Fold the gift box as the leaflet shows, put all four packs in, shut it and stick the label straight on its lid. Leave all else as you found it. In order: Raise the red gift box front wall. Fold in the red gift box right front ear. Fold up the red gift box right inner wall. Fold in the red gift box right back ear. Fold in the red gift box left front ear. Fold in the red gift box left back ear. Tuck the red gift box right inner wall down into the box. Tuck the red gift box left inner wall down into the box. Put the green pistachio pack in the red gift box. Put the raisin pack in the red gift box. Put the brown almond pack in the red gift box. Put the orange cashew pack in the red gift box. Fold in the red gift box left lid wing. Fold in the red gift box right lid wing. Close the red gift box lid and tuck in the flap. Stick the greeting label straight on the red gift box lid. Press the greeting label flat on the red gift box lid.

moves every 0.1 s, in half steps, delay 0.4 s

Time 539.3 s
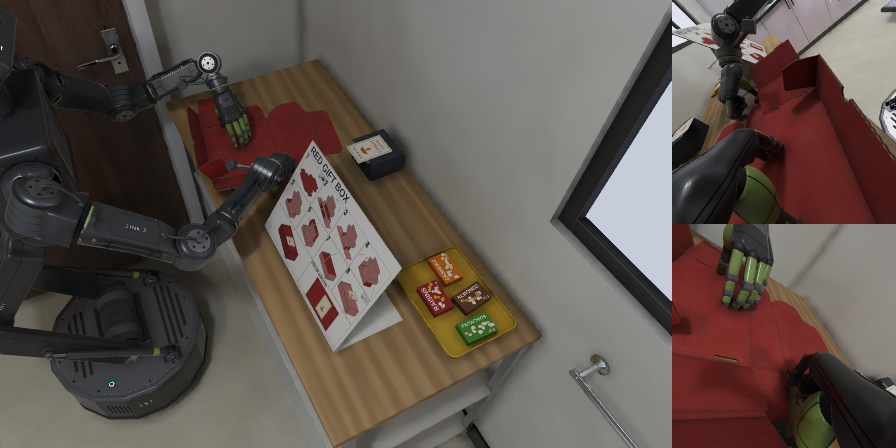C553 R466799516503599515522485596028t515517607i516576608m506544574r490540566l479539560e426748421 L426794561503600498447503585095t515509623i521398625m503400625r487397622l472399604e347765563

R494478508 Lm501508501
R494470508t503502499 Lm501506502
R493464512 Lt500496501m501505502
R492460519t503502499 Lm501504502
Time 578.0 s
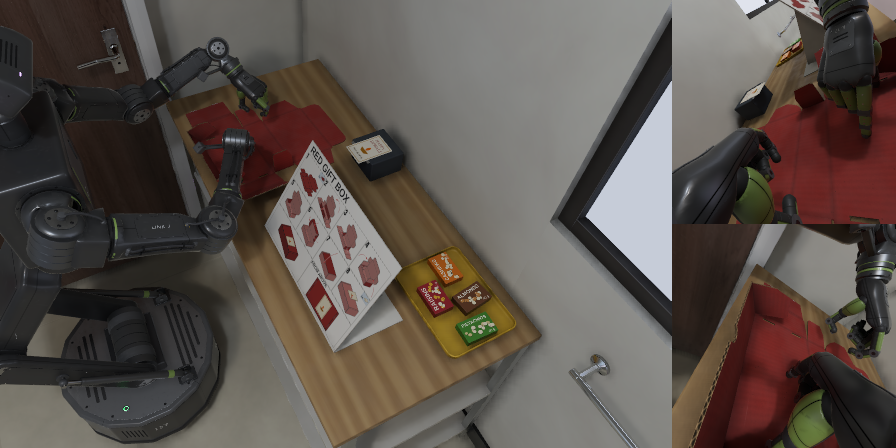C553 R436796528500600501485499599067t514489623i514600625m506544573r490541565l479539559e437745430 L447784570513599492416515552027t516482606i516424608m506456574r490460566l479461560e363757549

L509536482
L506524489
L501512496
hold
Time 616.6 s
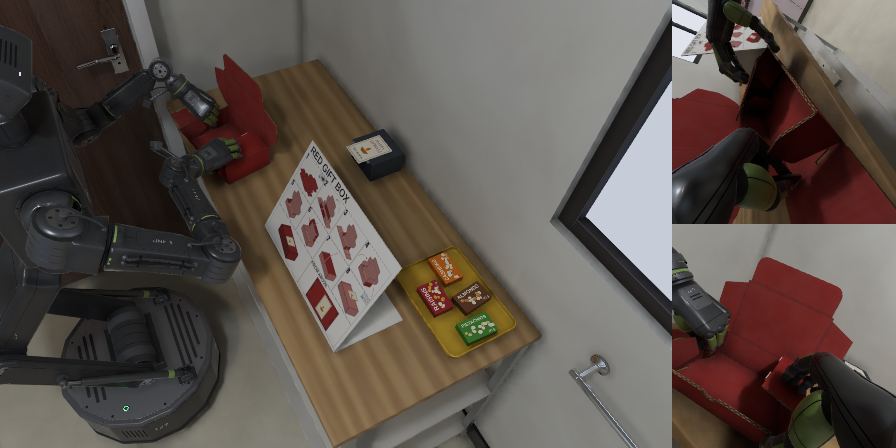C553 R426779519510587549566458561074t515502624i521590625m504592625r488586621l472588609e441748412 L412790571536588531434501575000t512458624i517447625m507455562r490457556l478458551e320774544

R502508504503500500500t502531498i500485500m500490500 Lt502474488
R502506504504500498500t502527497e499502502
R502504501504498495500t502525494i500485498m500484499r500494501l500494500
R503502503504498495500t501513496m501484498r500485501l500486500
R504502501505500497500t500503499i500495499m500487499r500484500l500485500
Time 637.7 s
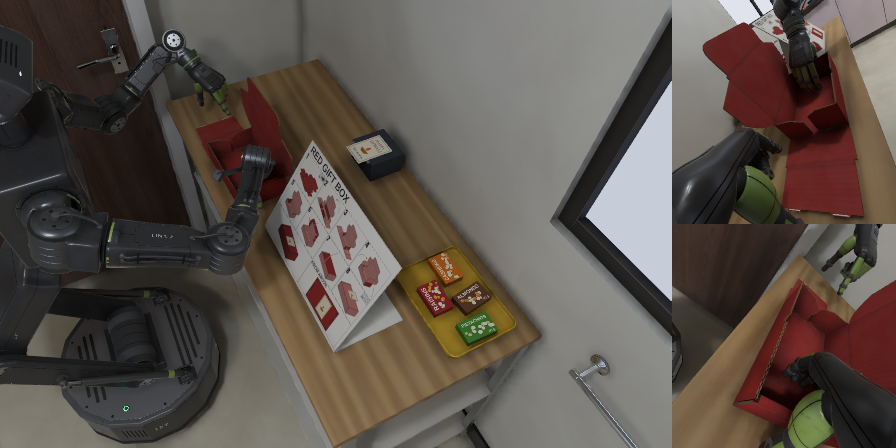C553 R450793498510599489465514593085t514497625i521597625m504597625r488597621l472597606e448732408 L415778575514599491417516554070t515512623i515399625m506456574r490460566l479460559e340767551

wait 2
L500504500t500485501i500511500
L499512502t500483499
Ri501498501 L500514503t500485497i500510499
L502514501t500489491i500510488
L502514501t501488484i501512482
L502514501t501490487i501510485
L500514503t499495497i500502501m500500499
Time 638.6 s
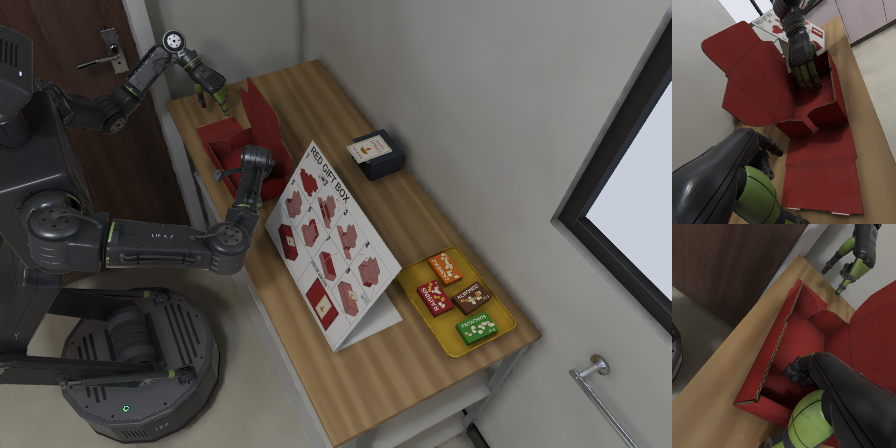C553 R450793498510599489465514593085t514497625i521597625m504597625r488597621l472597606e448732408 L415780575514599491417516554050t515498623i515409625m506456574r490460566l479460559e340767551

L499514502t499498497i500501498m500501500
L499514502t500499498
L502514501
L502514501i500500499
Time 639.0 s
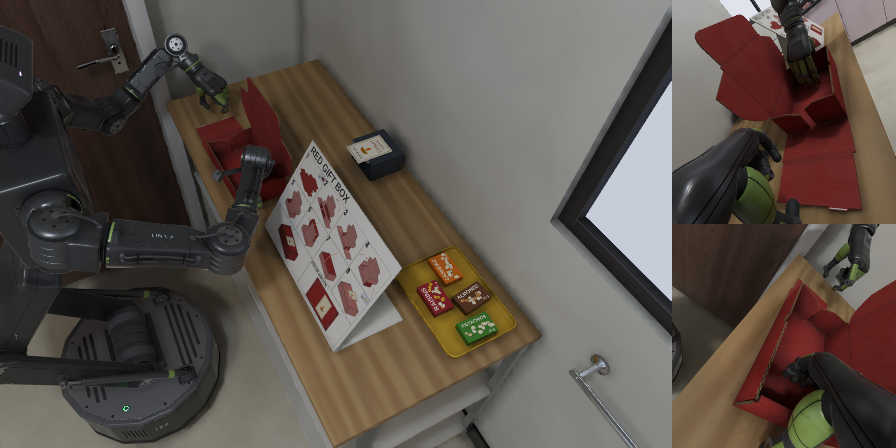C553 R450793497510599489465514593085t514497625i521597625m504597625r488597621l472597606e448732408 L415784576514599491417516554029t516484608i516423609m506456574r490460566l479460559e340768550

L502512501
L500512503
L500514503
L500518500
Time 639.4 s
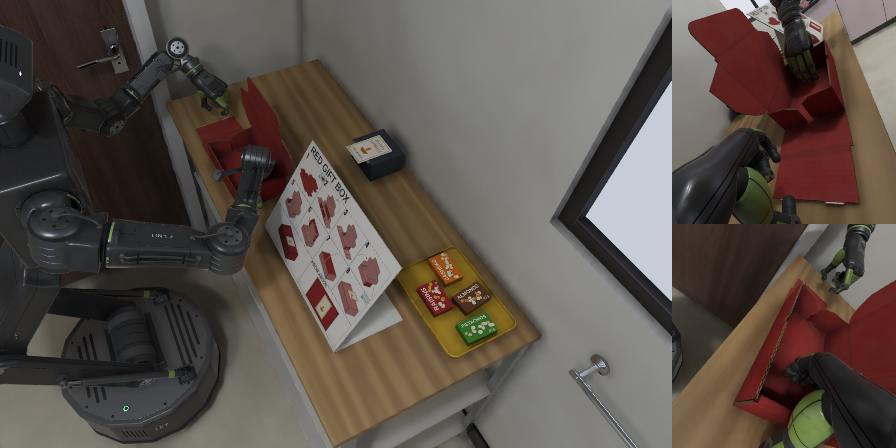C553 R450793497510599489465514593085t514497625i521597625m504597625r488597621l472597606e448732408 L415787577514599491417516554027t516482607i516423607m506457574r490460566l479460559e339768550

L500520497
L500522497
Ri501497501 L500522497
Rm500500501 L500522497
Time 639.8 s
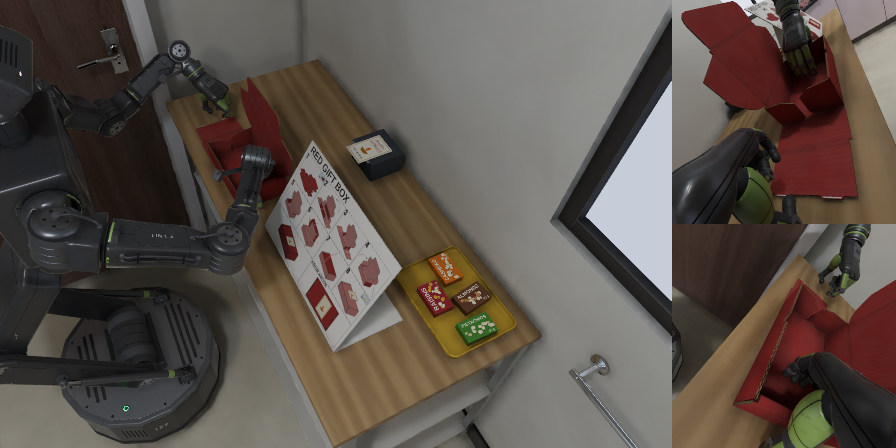C553 R450793497510599489465514593085t514497625i521597625m504597625r488597621l472597606e448732408 L415791578513599491417516554027t516482607i516423608m506457574r490460566l479460559e339769549

L500522497
Rm500501500
L500506497
Lt500501500
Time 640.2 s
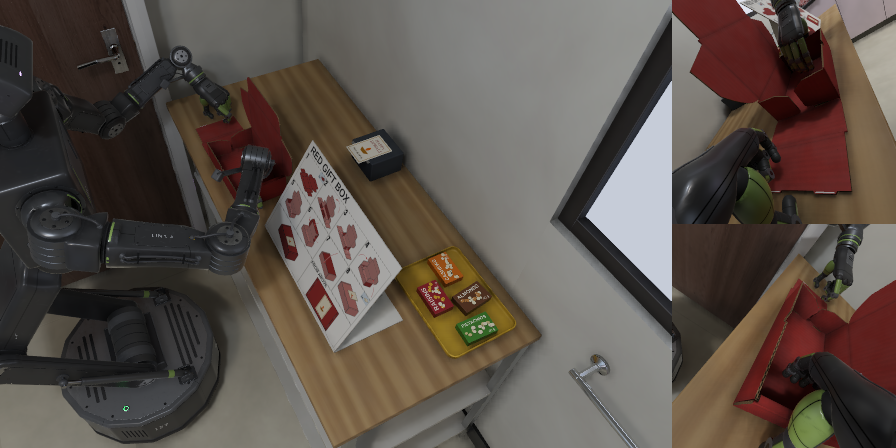C553 R450793497510599489465514593085t514497625i521597626m504597625r488597621l472597606e448732408 L415796578514599491417516554027t516482607i516423608m506457574r490460566l479460559e339770548

hold
hold
L502506494
Ri501497500 L506506489
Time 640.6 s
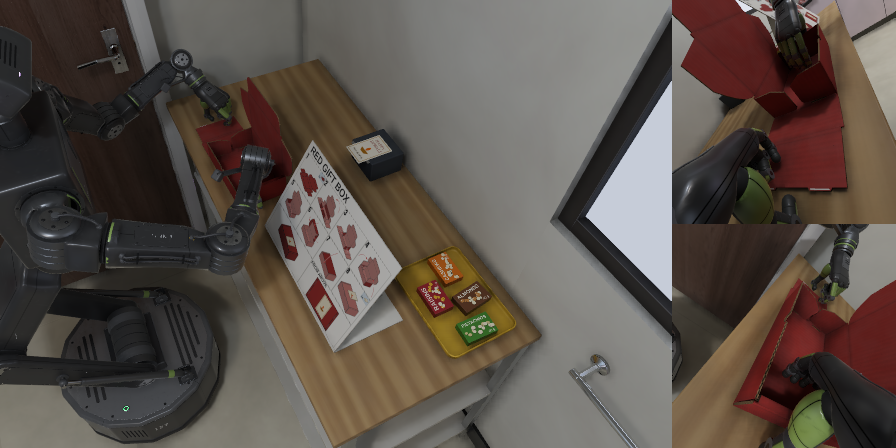C553 R450793497510599489465514593085t514497625i521597626m504597625r488597621l472597606e448732408 L415798578513599492417516554027t516482606i516423608m506457574r490460566l479460559e338770548

L507506485
L508506483t501501500
L508506483
Rm500501500 L508506483
L506502487
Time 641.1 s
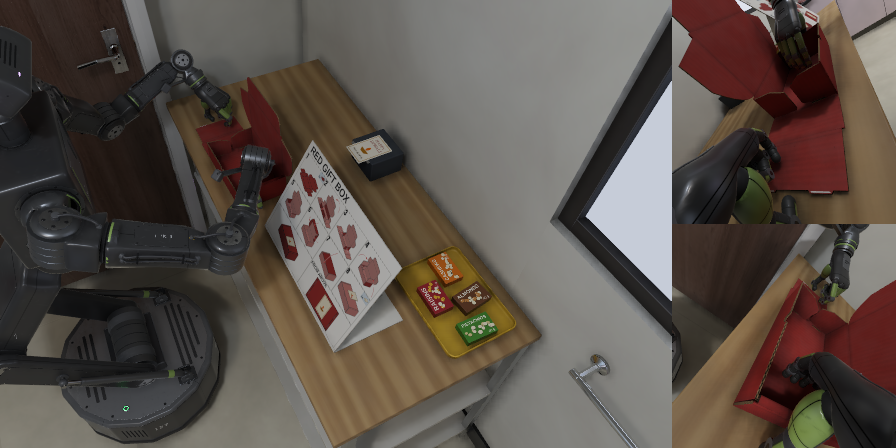C553 R450793498510599489465514593085t514497625i521597625m504597625r488597621l472597606e448732408 L416798577513599492417515554027t515483606i516423608m506457574r490460566l479460559e339770547

L504496488t503500500
L504492488t503499500
Ri500498501 L503486490t504498499
L504474488
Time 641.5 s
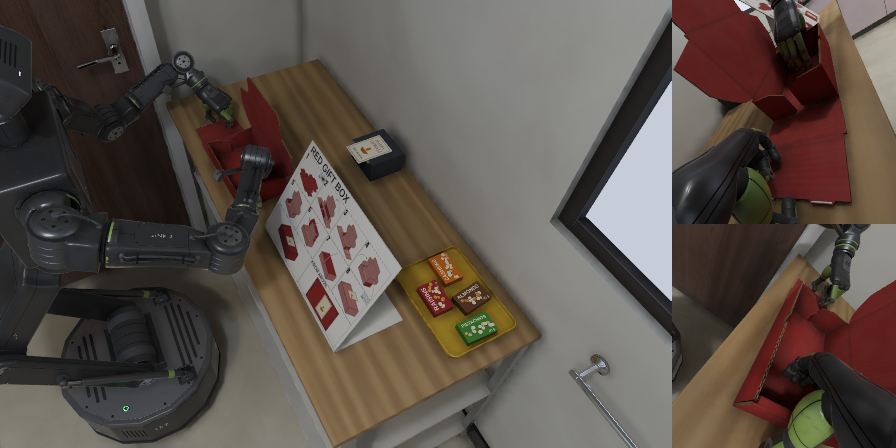C553 R450793498510599489465514593084t514497625i521596625m504596625r488597621l472597606e448732408 L417797575513599492417515554029t514484607i516423608m506457574r490460566l479460559e339771547

L506464487500500500500t503497498
Ri501501500 L509458482
Ri501503500 L513456474t503497498
L516458467
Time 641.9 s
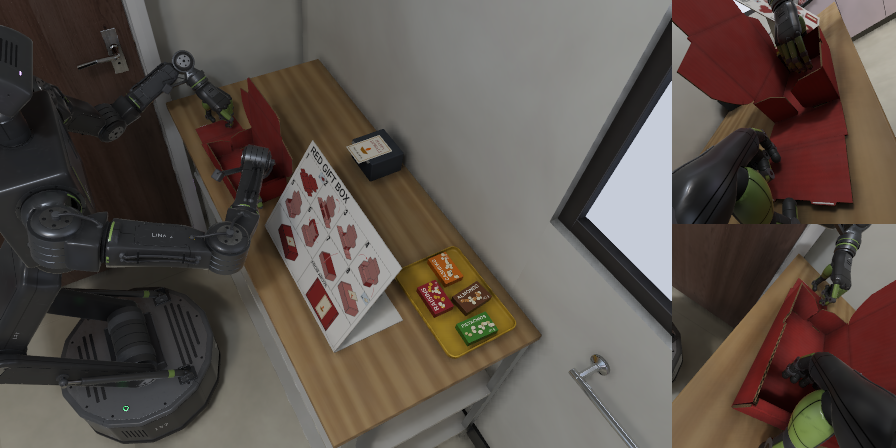C553 R450793497510599489465514593083t514497625i521594626m504597625r488597621l472597606e448732408 L417795574513599492417516554029t515485607i516423608m506457574r490460566l479460559e339771547

Ri501505499m500499500 L518464465
Ri501506499 L505472491
Ri501506499 L488484518e502492510
Ri501506499 L477508538t499501500e494494511
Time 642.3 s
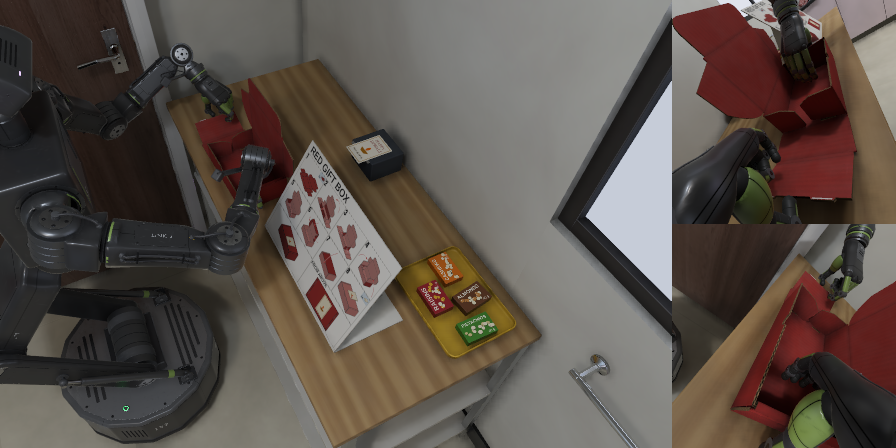C553 R450793497510599489465514593083t514497625i521593626m504597625r488597621l472597606e448732408 L419786571513599492417515554027t516482606i516423608m506457574r490460566l479460559e341769548

L477536541t498502501e488498506
Ri501506499 L482556532t498502501
L489560517
Ri501507499 L499546494
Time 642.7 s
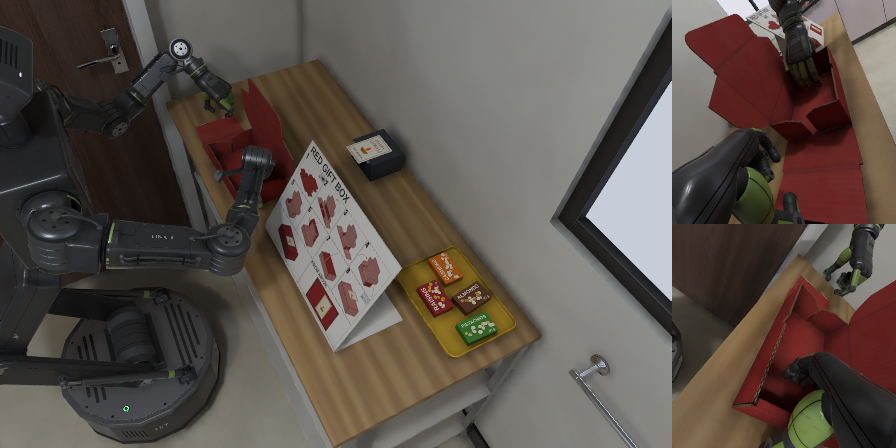C553 R451793497510599489465514593084t514497625i521595626m504597625r488597621l472597606e448732408 L418784573513599492417515554025t518481606i516423608m506457574r490460566l479460559e341768549

L510522478
Ri501508498 L517506470
L518496468
Ri501509498 L510482478
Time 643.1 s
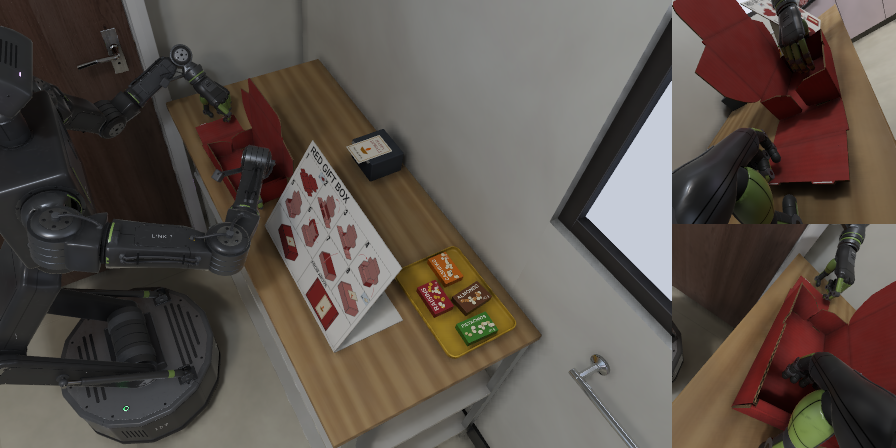C553 R451793497510599489465514593083t514497625i521594626m504597625r488597621l472597606e448732408 L416796577513599491417516554027t517483607i516423608m506457574r490460566l479460559e339770548

L504466488
L503454487
Ri501509498 L504450480
Ri501510498 L503446471
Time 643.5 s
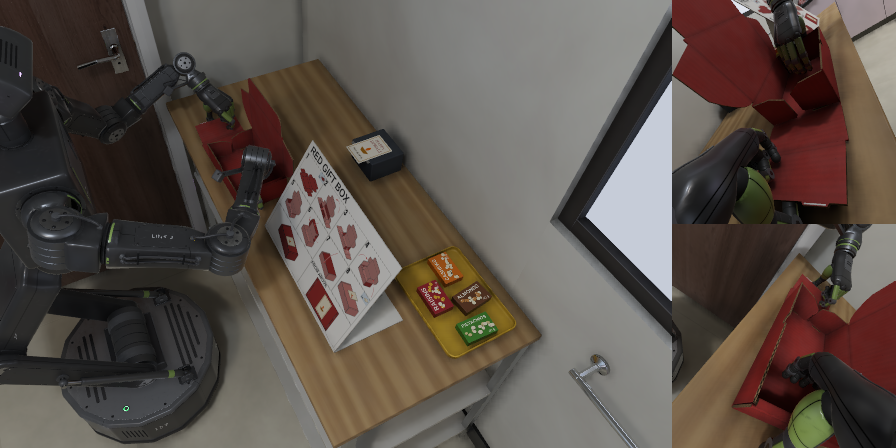C553 R451793497510599488465514593084t514497625i521595625m504597625r488597621l472597606e448732408 L419795571513599492417515554028t516483607i516423608m506457574r490460566l479460559e340772545

L503442464
L506444454
Ri501511498m500501500 L510446449t500500499
L514452444e506494505
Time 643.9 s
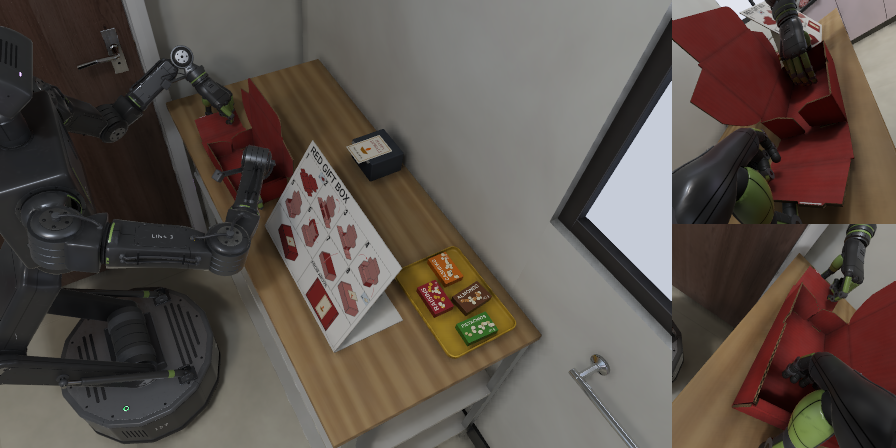C553 R451793497510599488465514593084t514497625i521595625m504597625r488597621l472597606e448732408 L419785567513599492417515554028t516483607i516423608m506457574r490460566l479460559e341771546

L516460441
L519468438
L521474439
Ri501511497 L501472470e502494507
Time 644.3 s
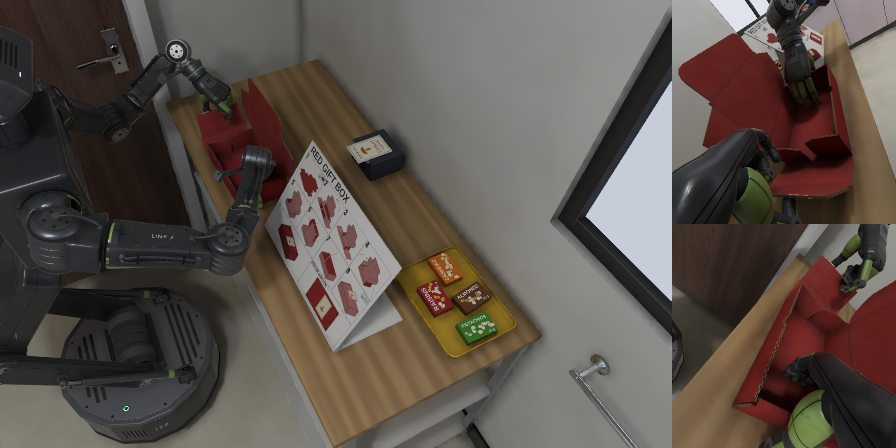C553 R451793497510599488465514593084t514497625i521596626m504597625r488597621l472597606e448732408 L422774556513599492417515554027t516483606i516423608m506457574r490460566l479460559e343770546

L478470502e477484528
Rm500499500 L457472527497492497500e462488528
L450476539497484495500
Ri500505499 L449480544496468489500
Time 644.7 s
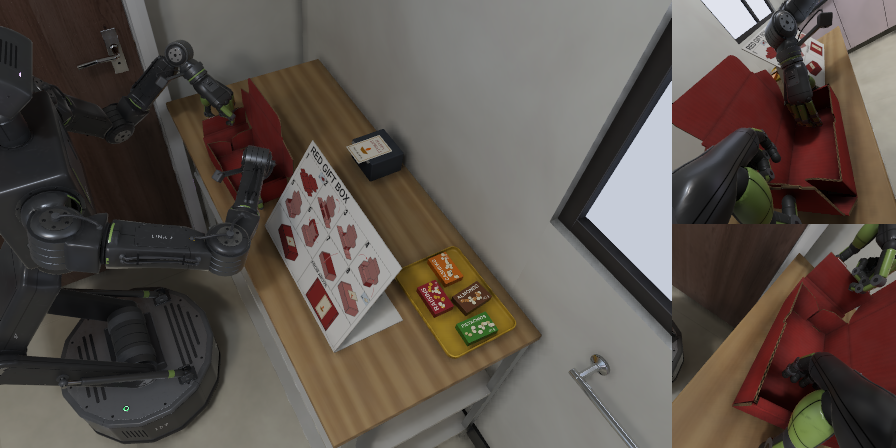C553 R451793497510599489465514593085t514497625i521596626m504597625r488597621l472597606e448732408 L424767545513599492417515554027t516483606i516423608m506457574r490460566l479460559e345770546

Ri500504500m500501501 L448488545496452486500
Ri500502500m500502501 L448492545495446483500
Ri500499500 L453494542495448483500e450532457
Ri500499500m501503501 L471496526496468492500
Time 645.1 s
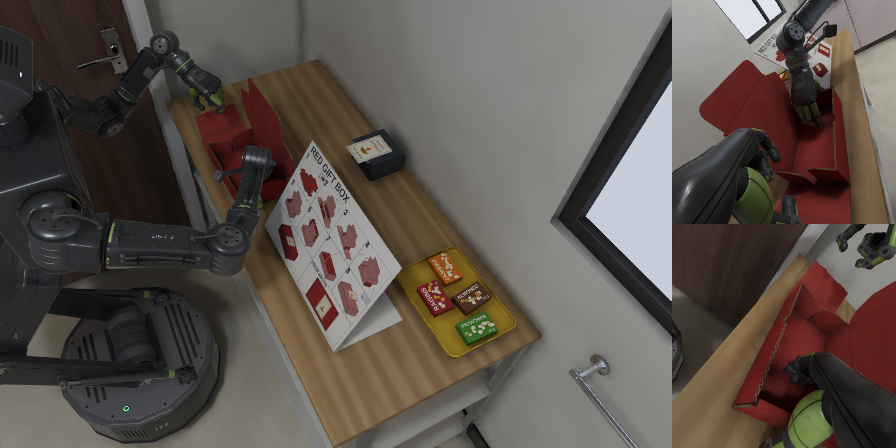C553 R451793497510599488465514593087t514497625i521603624m504595625r488597621l472597606e448732408 L415762553519598492412520542027t516482606i516423608m506457574r490460566l479460559e335770549

Ri500497501 L491498508
Ri500496501m501504501
Ri500495501 L501500498502500501500
Ri500494501m501505501
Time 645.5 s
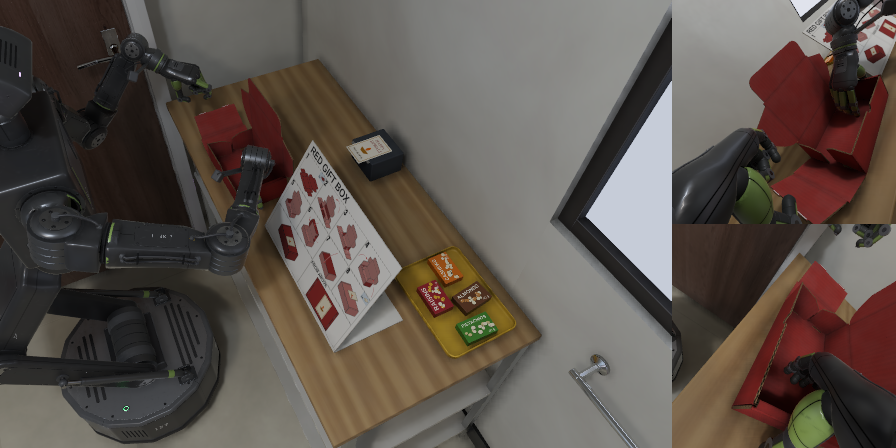C553 R450793497511599489465515593087t514497625i521603624m504595625r488597621l472597606e448732408 L406761562531595497405531509027t516482606i516423608m506457574r490460566l479460559e324776542

Ri500493501m501506501
Ri500493501m501507500
Ri500492501m501508500
L501496496
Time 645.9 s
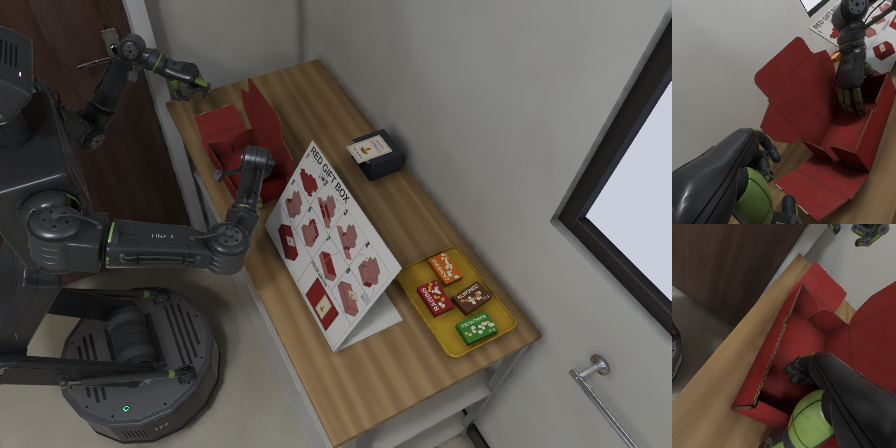C553 R450793497511599489465514593085t514497625i521601624m504594625r488597621l472597606e448732408 L406761562530595497405531509027t516482606i516423608m506457574r490460566l479460559e324776542

Ri499492501m501508500
Rm501508500
Ri499493502 L500498497
hold
Rm500505500
Rm500503501
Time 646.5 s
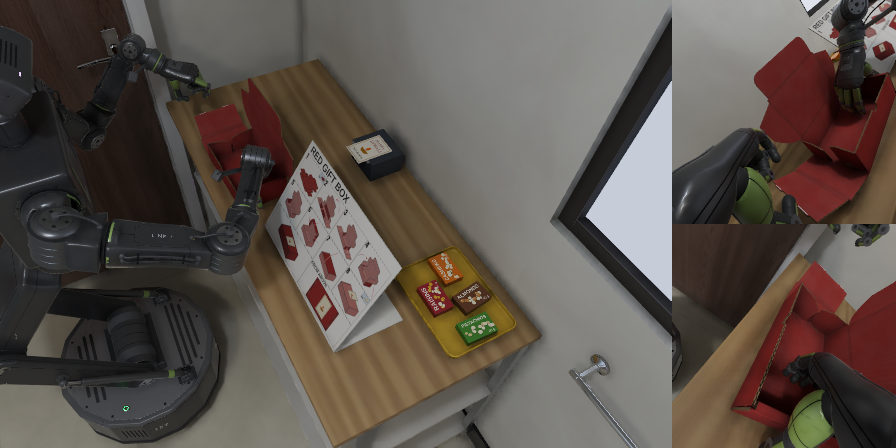C553 R450793497511599489465514593085t514497625i521597625m504597625r488597621l472597606e448732408 L406761562530595497405531509027t516482606i516423608m506457574r490460566l479460559e324776542

Ri501497500m500502500
Ri501498500m500501500
Rm500501500 Lt500501502i500498503m500500501
Rm499500501 Lt502506510i500491512m499499514r500503507l501501503
Ri501499501m499499501 Lt502516516i501480516m498482537r499495532l502504516
Lt499524514i505475511m498450547r496465553l498486541
Ri502500500m499498500 Lt498523507i505485505m499442534r497438546l493453545
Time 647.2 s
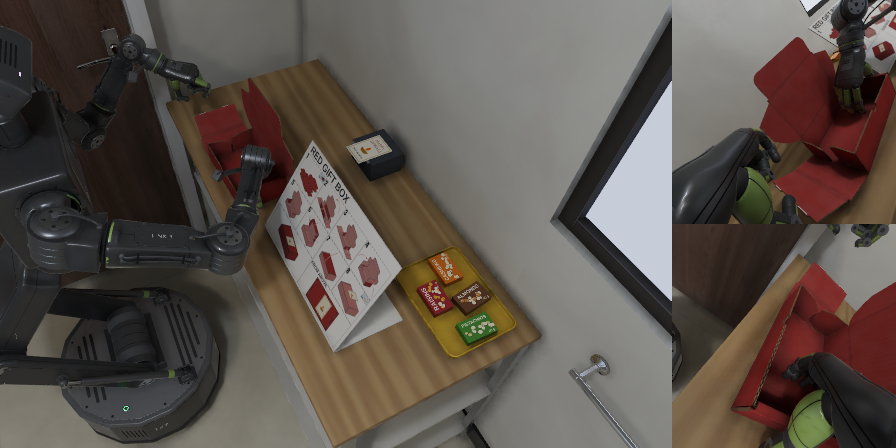C553 R450793498510599489465514593085t514497625i520594626m505600625r488597621l472597606e448732408 L406761562530595497405531509027t516482606i516423608m506457574r490460566l479460559e324776542

Ri502501500 Lt500514501m500462514r498444522l490437525
Ri502502500m499497501 Lt499506499i501498500m500481500r501465502l495450501
Ri502502500m500498501 Lm500491499r501485498l500480495
Rm500499500 Ll501493497
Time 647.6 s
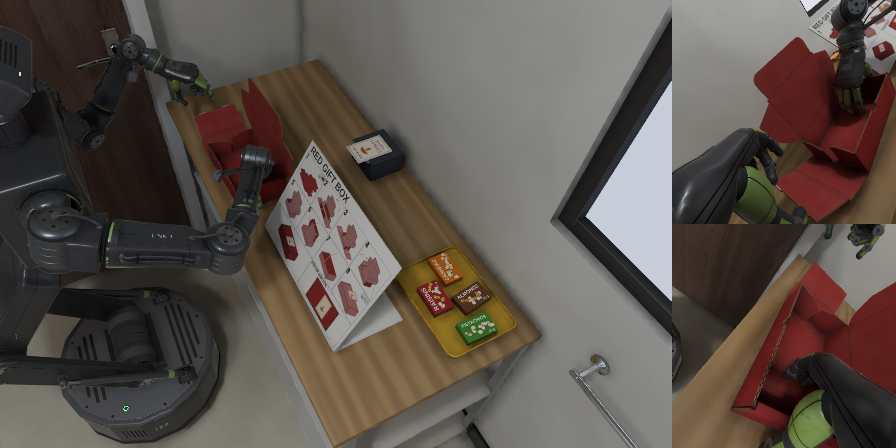C553 R450793498510599489465514593085t514497625i520594626m504600625r488597621l472597606e448732408 L406761562530595497405531509075t517503623i519398624m504426621r487443612l479458591e324776542

Rm500498500 L495508503498492493500t499485501i500514501m500512500r500511499l501507503
Ri502503499 L483528512494474479500t499483501i500515501m500512500r500512500
L472542519490460471500t500485501i500513500m500511500r500511500l500507503
Ri501503499 L470546522490456468500t500487500i500511500m500512500r500512500l500509503
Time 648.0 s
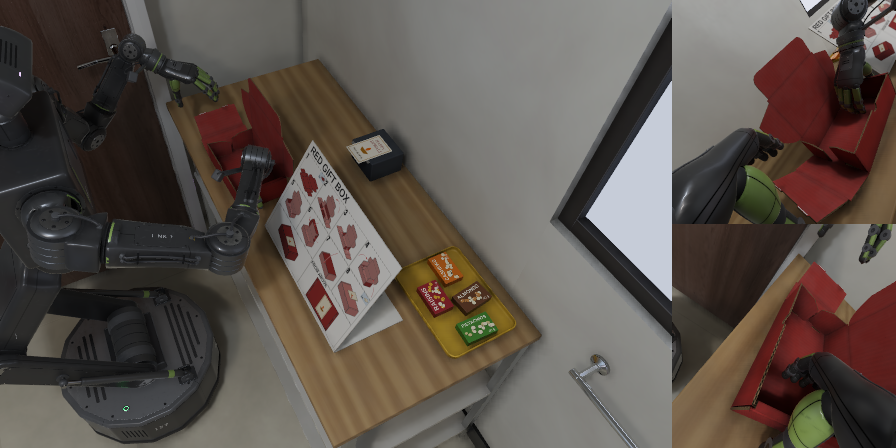C553 R450793497510599489465514593084t514497625i521595626m504598626r488597621l472597606e448732408 L406761562530595497405531509096t516512623i521395624m504395625r487394622l472399604e324776542

Rm501499500 L477550522491458470500t500487500i500512500m500512500r500511500l500511502
Ri501503500 L487556523494464475500t500494500i500511500m500512500r500511500e469520405
L500562523498472480500t500496500i500505500m500505500r500505500l500505500e457504439
Ri501503500 L512568523503478487500t500497500i500502500m500505500r500505500l500504500e459498465
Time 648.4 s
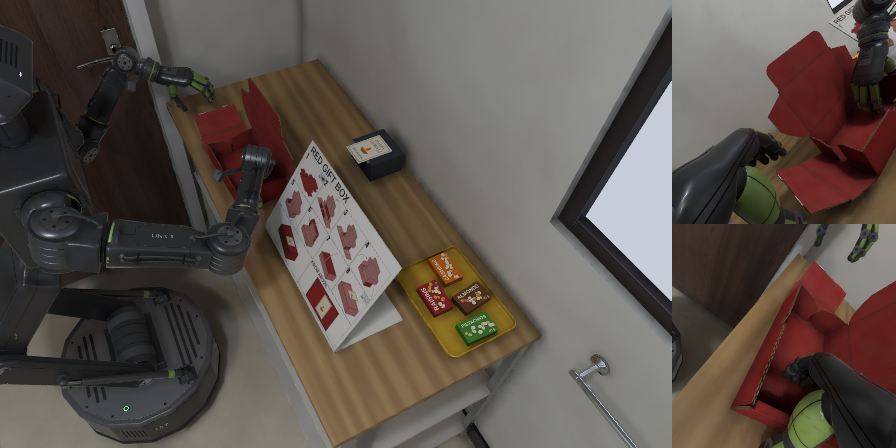C553 R451793497510599489465514593084t514497625i521595625m504597625r488597621l472597606e448732408 L403767566546589500412545487071t515495624i521411625m504407625r487406622l472407607e317785523

Ri501503500m500499500 L520562514504486488500r500504500e466496485
Rm500499500 L528542491501498486500t500497500i500504500e467494499
L529522470497508487500t500499500i500501500e472492509
Ri502504499m500501500 L527508460494514488500e480492512
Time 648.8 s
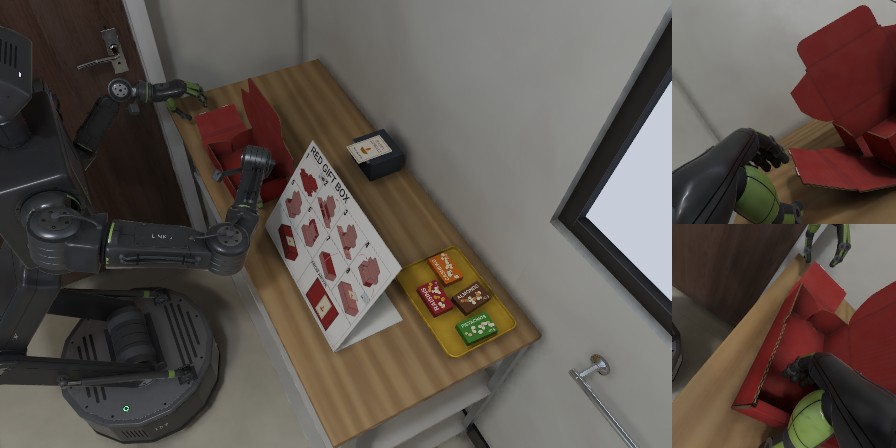C553 R451793497510599489465514593084t514497625i521596625m504597625r488597621l472597606e448732408 L401780571560580510427559464050t515486624i521422625m504420626r487419622l473418609e309787508

L524502458493516489500
L524504458493516492500i501500500
L523500462494514495500
L520500465494514498500
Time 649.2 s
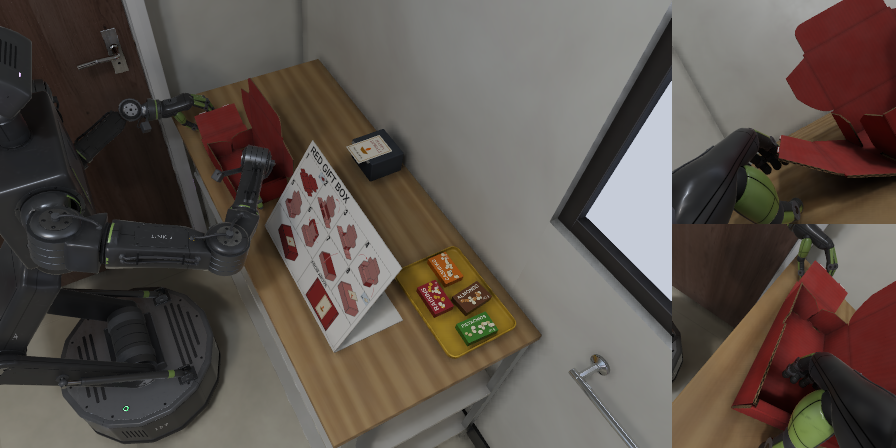C553 R450793497510599489465514593084t514497625i521596626m504596625r488597621l472597606e448732408 L407788568567574509433565464045t515483624i520424625m504423626r487422622l473420609e303786509

Rm499500500 L517498473497510497500
L508498486
L502500494
hold
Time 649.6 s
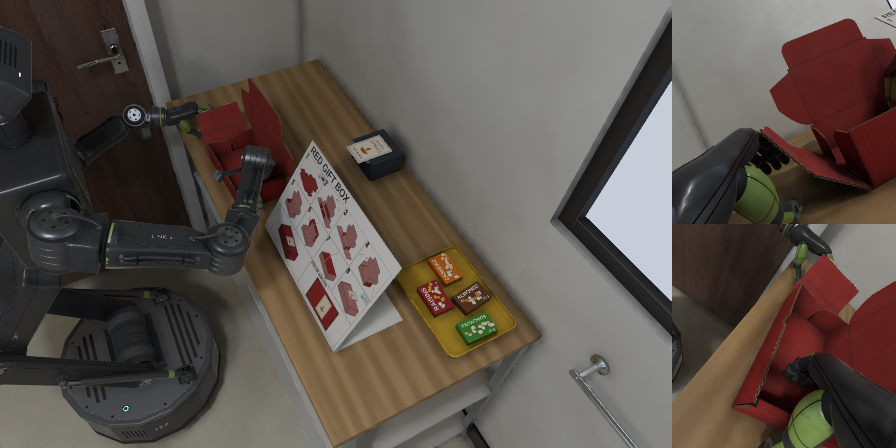C553 R451793497510599489465514593085t514497625i521597625m504597625r488597621l472597606e448732408 L412789559571570498433567468045t515483624i521423625m504423626r487422622l473420609e303785510

hold
L500498500
L501496498i501501500
Ri502504500 L509482492505496504500
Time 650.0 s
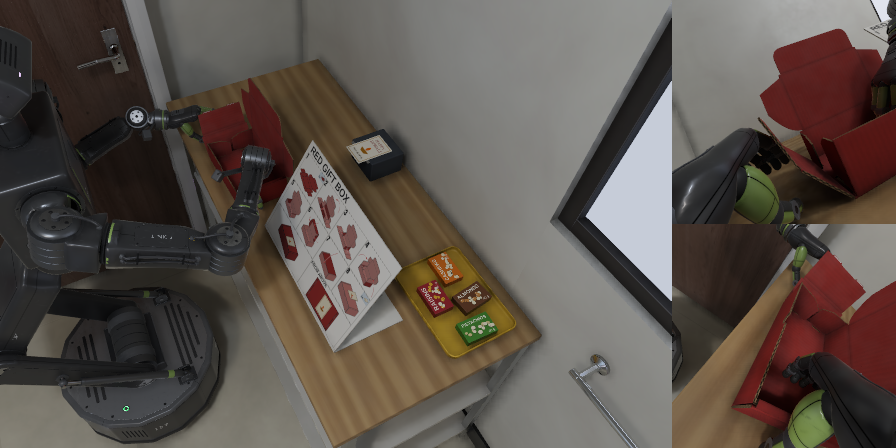C553 R451793497510599489465514593084t514497625i521596625m504597625r488597621l472597606e448732408 L414789556572570495432567470045t515483624i521423625m504423626r487422622l473420609e303786510

L518468484512492507500e520508485
L524460480517492508500e522506489
L526460477519494508500i500499500e522506498
L529464474519498508500e523506506
Ri502504499 L529472470515502510500i500498500e524504512
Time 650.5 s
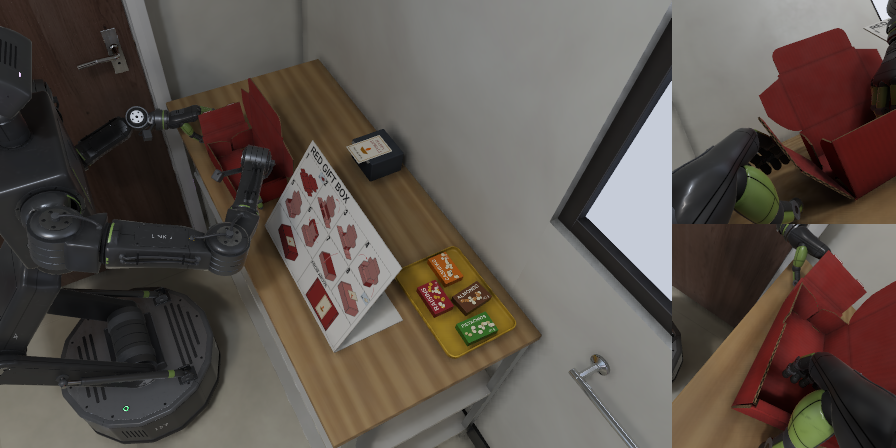C553 R451793497510599489465514593084t514497625i521596626m504597625r488597621l472597606e448732408 L415786555570571498432567470044t515483624i521424625m504423626r487422622l473420609e306786508

L529476470512510510500
L528482469512520510500i500498500
L522492476510532516500i500498500
L517500485508544522500
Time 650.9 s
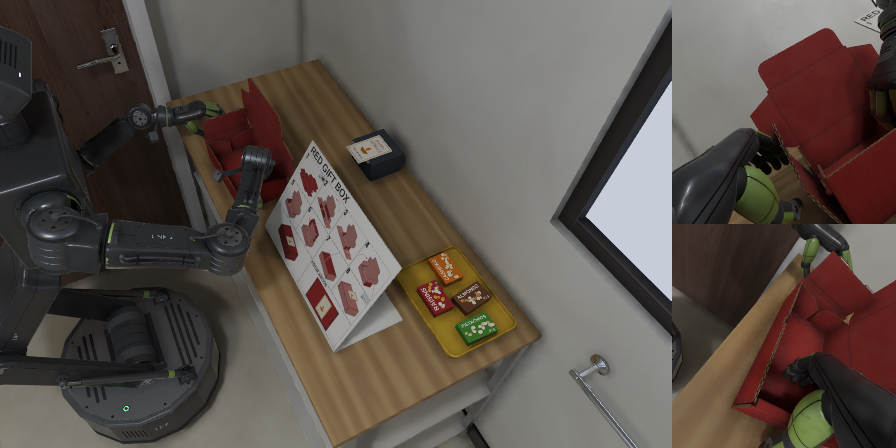C553 R451793497510599489465514593085t514497625i521597626m504597625r488597621l472597606e448732408 L421779550566575511429566477044t515483624i521425625m504423626r487422622l473420609e311787509

L513504490507550526500
L510506490509552528500e527450609
Ri501505499 L509508492513550526500
L510508490518548525500i501501500
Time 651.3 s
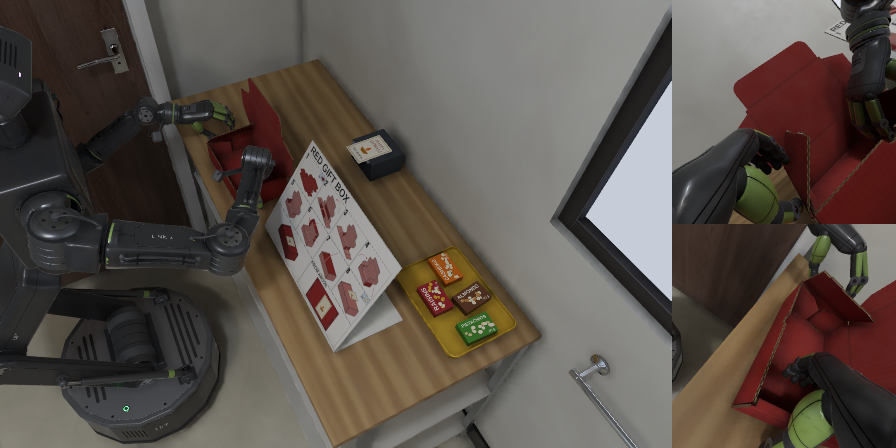C553 R451793497510599489465514593085t514497625i521597626m504597625r488597621l472597606e448732408 L426776544559580506420559496045t515483624i520423625m504423626r487422622l473420609e314784526

Ri501505498 L510510490522548523500
L511510493524546522500i501502500
L508512493525546520500
L505514491526546519500i500501500
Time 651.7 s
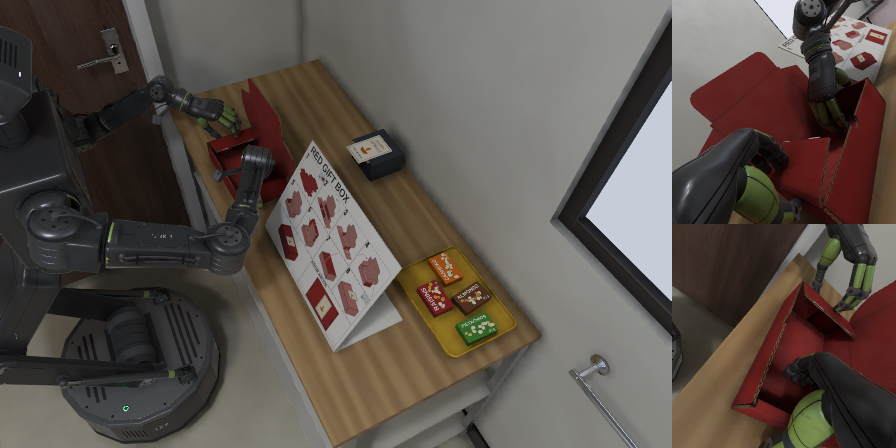C553 R451793497510599489465514593084t514497625i521596626m504597625r488597621l472597606e448732408 L428778542542591495415541533046t515483624i521421625m504423626r487422622l473420609e322773546

Ri501505500m501501501 L500516490527546517500
L499516492527544517500
L499510494517528511500
hold
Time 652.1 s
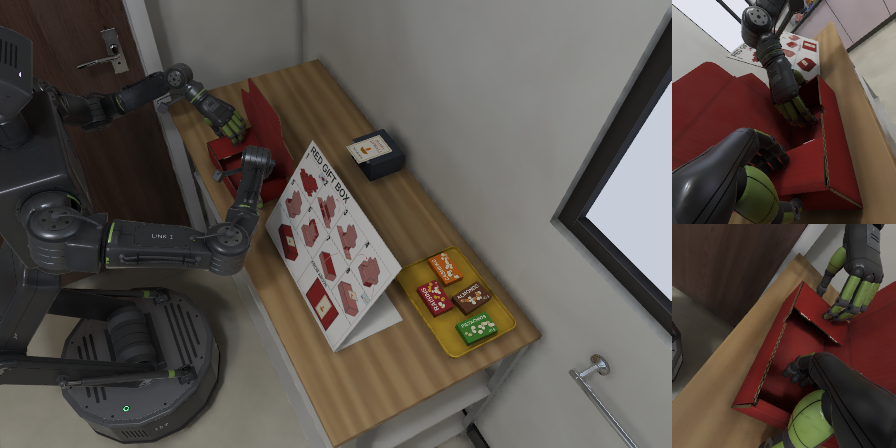C553 R451793497510599489465514593084t514497625i521597624m504596625r488597621l472597606e448732408 L429781541526597501428518567045t515483624i522423625m504423625r487422622l473420609e334765554

Li500501500
L498498499500500500500
hold
hold
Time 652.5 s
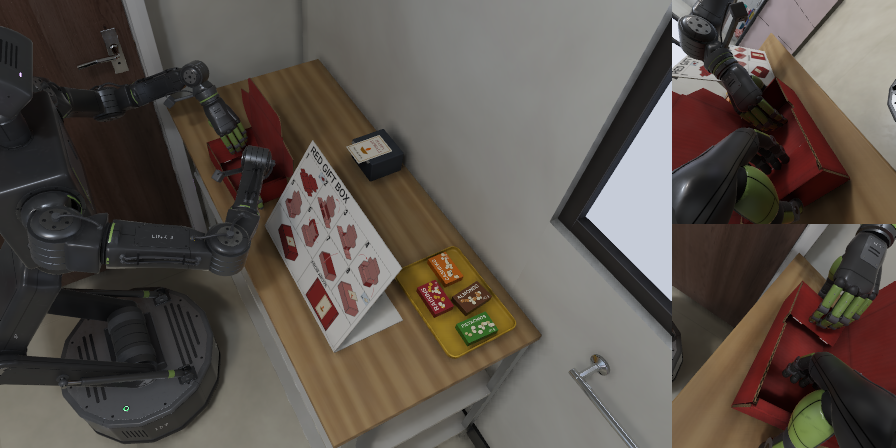C553 R451793497510599489465514593085t514497625i521597625m504597625r488597621l472597606e448732408 L429783540518598511447500585046t515483624i521423625m504423625r487422622l473420609e340761556

L502504504511500493500i500500501m500505500r500505500l500508500
L504510508518500487500l500510500
L505512509521500486500m500502500r500506500l500504500
Rm501500500 L507512511521500486500t500492499i500505499m500501499
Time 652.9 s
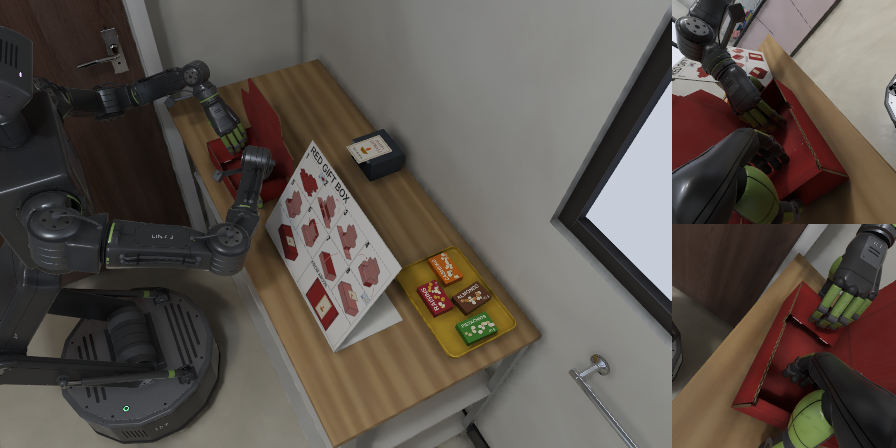C553 R451793497510599489465514593085t514497625i521597625m504597625r488597621l472597606e448732408 L429783540518598511447500585046t515484624i521423625m504423625r487422622l473420609e340761556

L507514511523500485500l500498500
L507514511524502486500t500492499i500506499m500502499r500502500l500501500e483512492
L507512511524502486500m500502500r500502500l500502500
L507512511523502488500t500496500i500504500m500503500r500502500l500503500
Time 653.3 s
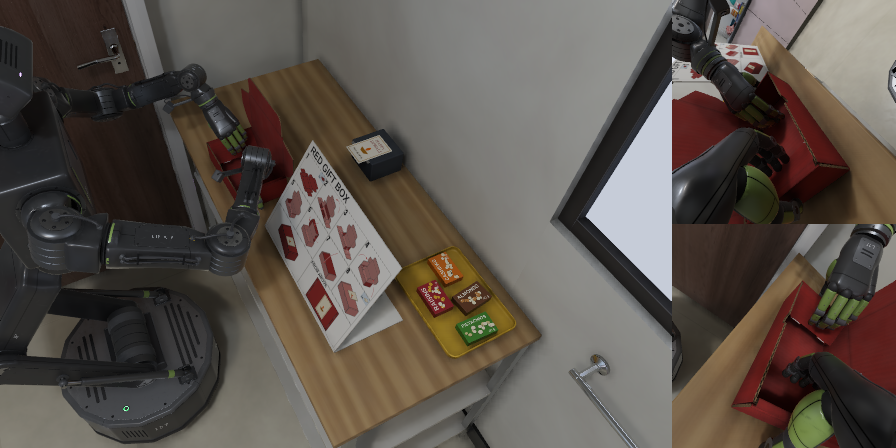C553 R451793497511599489465514593085t514497625i521597625m504597625r488597621l472597606e448732408 L430785542526594523447494585044t515483624i521422626m504426626r487428622l472428609e337762556

Ri500504500 L503508505516502493500i500504500r500502500
Lt500497500i500504500m500502500r500502500l500502500
Ri500504499 Lt500497499i500505499m500503500r500503500l500503500
Rm499500500 Lt500495499i500505499
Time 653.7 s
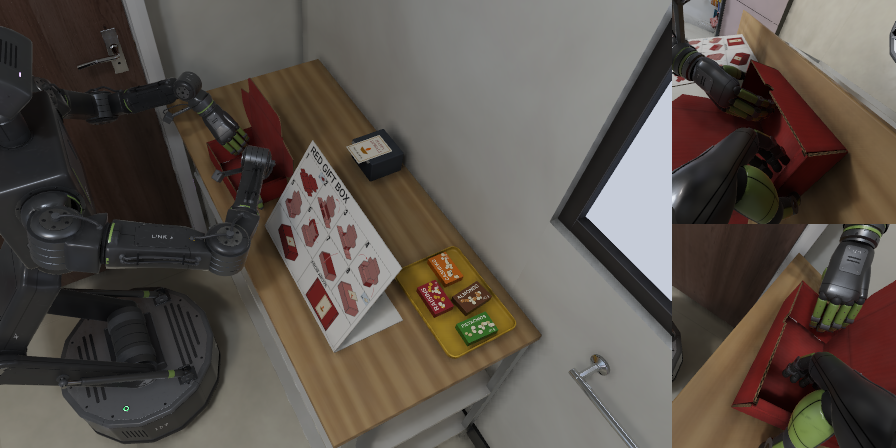C553 R451793497510599489465514593085t514497625i521597625m504597625r488597621l472597606e448732408 L432788544536585538447485584033t515475623i521426625m504428625r487431622l472428609e334764555

L499498502498500499500t500494499i499506499m500503500r500502500l500502500
Ri501504499 L497496503495500496500t501493499
L496494505491500495500t501492498i499507499m500502499r500501500l500501500
L496494505491500495500t500492498i500508499m500503499r500502500l500502500
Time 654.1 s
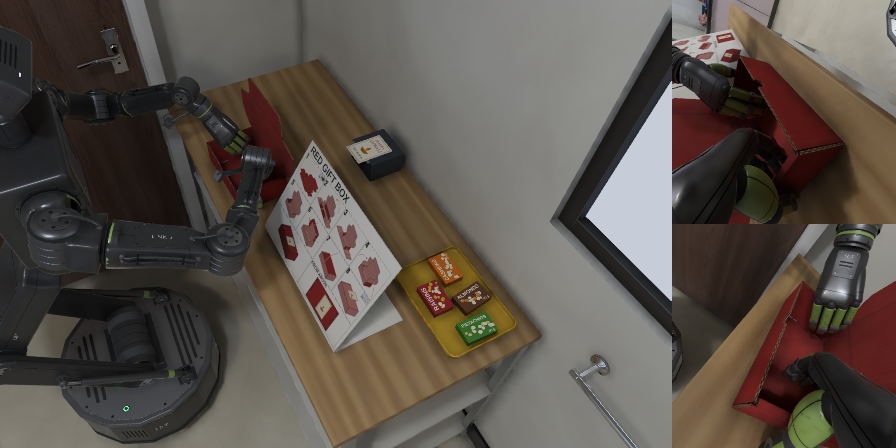C553 R451793497510599489465514593085t514497625i520597626m505597625r488597621l472597606e448732408 L433788545538582542447482583028t515473623i521428625m504431625r487433622l472431609e333764555

L495494506492500494500t500491498i500508499
L495494506491500492500t500491498i500508499m500503500r500502500l500502500
L495494506489500494500t500490497i500509498m500504500r500502500l500502500
Ri502505499 L495494506489500494500t500490497i500511497m500505499r500502500l500502500
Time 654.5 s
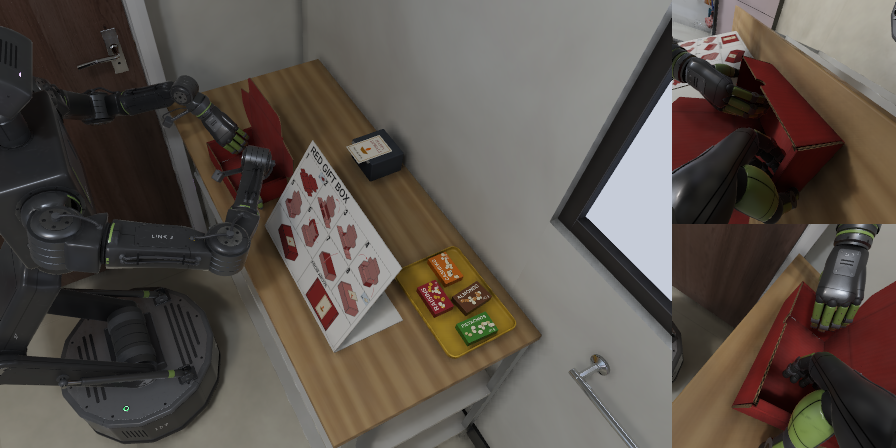C553 R450793497510599489465514593084t514497625i520597625m504597625r488597621l472597606e448732408 L432788546540583538447488584022t516469623i520430625m504433624r488435622l472433609e331764555

Rm499500500 L495494506492500494500t500489496i500512497m500506498r500502500l500502500
Ri502503500 Lt500488496m500507498
L499494502t500486496i499512497
Rm500498501 Lt500485495i499512497m500507498r500504499l501501500
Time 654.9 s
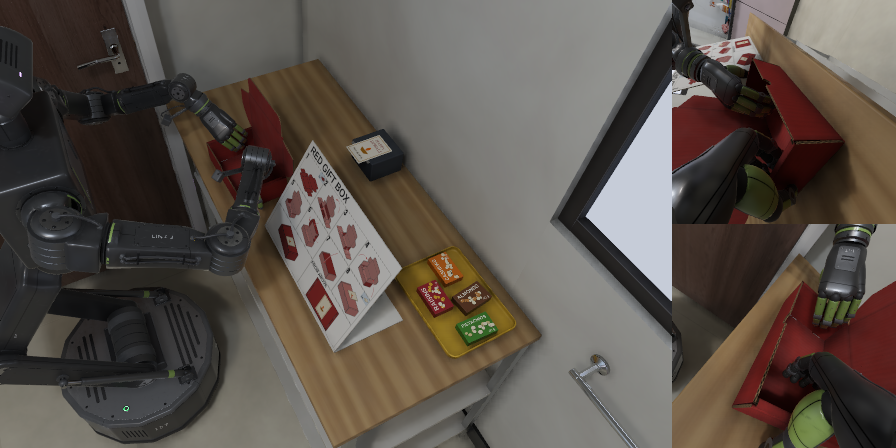C553 R450793497510599489465514593085t514497625i521597625m504597625r488597621l472597606e448732408 L432787547544584532447496585018t516466623i521432625m504435625r488438622l472435609e328764555

Ri501500500 Lt500483494i499513496
Lt500482493i500514496m500508497l500502500
Ri501499500 Lt500481493r501504499
Ri501499500m500498501 L500494500498498499500t500480492i499515496m500509497
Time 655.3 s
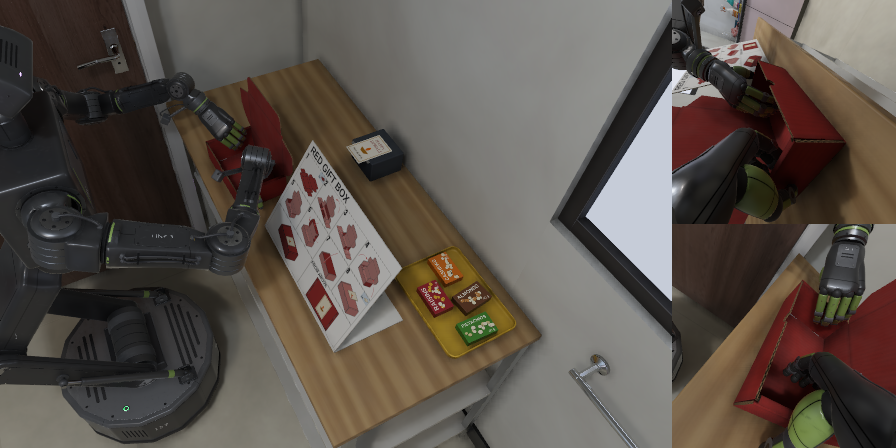C553 R451793497510599489465514593087t514497625i521599625m503598625r488597621l472597606e448732408 L431787547546584529447500585016t516466623i521434625m504436625r487439622l473438609e327764555

L500492500495498496500t500478492
Ri501498500 L499492502492500494500t501477491i499516495m501509497
Rm501498500 L499490502491500492500t501475490i500517495m501510496r500504498l500501500
L499490502492500494500
Ri501498501 L499490502495498496500
Ri501497501
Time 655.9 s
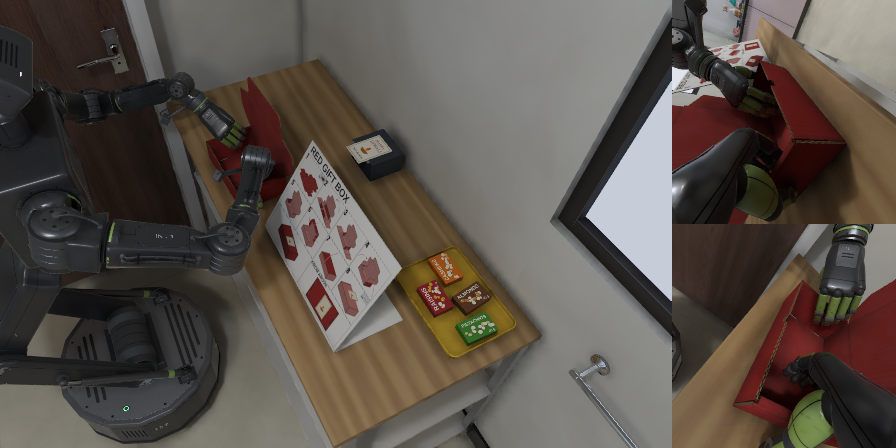C553 R450793498510599489465514593086t514497625i521599625m503597625r488597621l472597606e448732408 L431787547547584527446503584015t516466623i521435625m504437625r488439622l472439609e326765555

Rm501499501 L500492500
Rm500500501
Ri501496501 L500492500498500499500
Rm500501500 L500492500495500496500
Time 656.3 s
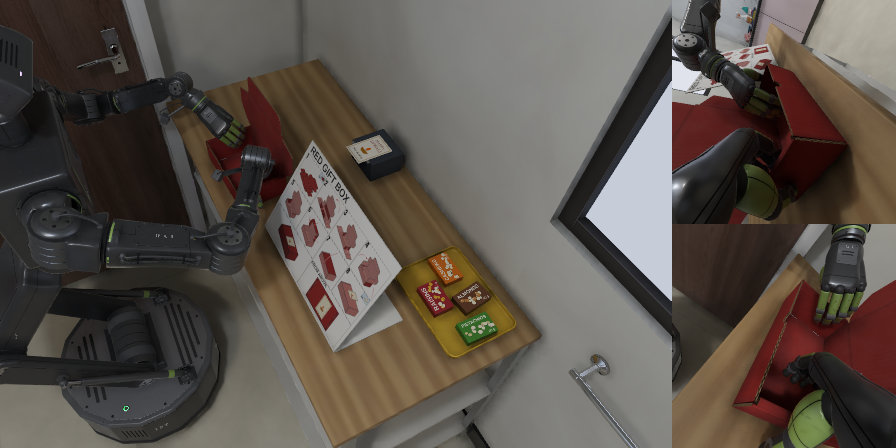C553 R450793498510599489465514593085t514497625i521599625m504596625r488597621l472597606e448732408 L431786547550584523447508584014t516466623i522436626m505437625r487439622l472440609e325765555

Ri500495501 L499490502492500494500
Rm500502500 L499488502491500492500m500511495
L499488502491498492500
Rm500502500
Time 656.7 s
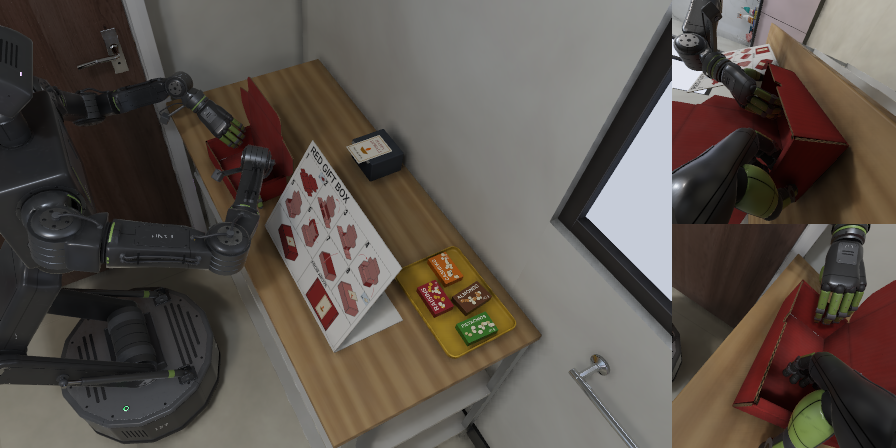C553 R450793498510599489465514593085t514497625i521598625m504595626r488597621l472597606e448732408 L431786547550584522447510584014t516466623i522436626m505437625r487439622l472440609e324765555

Ri501494502m500503500
hold
hold
Ri501494501 L499488502495500496500
